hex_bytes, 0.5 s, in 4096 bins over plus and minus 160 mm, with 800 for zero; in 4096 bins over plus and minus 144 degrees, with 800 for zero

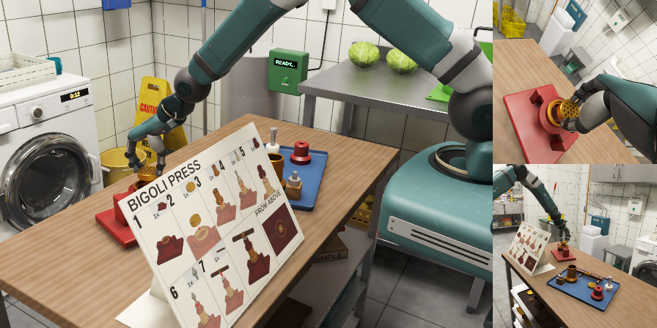R -211 480 945, 1 100 0, -93 1 37, 39, tips 15 19 125, 21 73 125, 4 72 125. Base. Camera 617, 1 44 90, 100 -3 0

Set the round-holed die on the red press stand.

83782283E7FF7FF7F9BFD800800800800800800800800800800800800
